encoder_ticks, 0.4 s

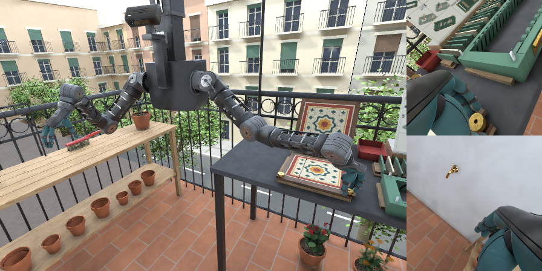R joints 33 26 -14 116 25 -104 23, 556 -243 213, 0 0 -100, 100 0 0, 96, tips 15 -12 123, 21 106 124, 4 106 125, -13 107 122. L joints 18 46 49 53 -25 -94 79, 216 880 43, -1 0 -100, 80 -59 -1, 34, tips 15 -22 124, 24 -72 125, 6 -72 125, -10 -40 66. Torso joints 326. Base. Camera 1009 719 533, -82 -45 -36, -46 89 -6
2425,2345,1890,3365,2331,869,2313,96,15,-12,123,21,106,124,4,106,125,-13,107,122,2257,2570,2610,2646,1761,979,2942,34,15,-22,124,24,-72,125,6,-72,125,-10,-40,66,326,0,0,2048

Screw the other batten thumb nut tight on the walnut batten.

2425,2345,1891,3365,2332,869,2313,96,15,-12,123,21,106,124,4,106,125,-13,107,122,2255,2570,2610,2648,1762,978,2939,28,15,-28,124,24,-66,125,6,-66,125,-10,-40,66,326,0,0,2048
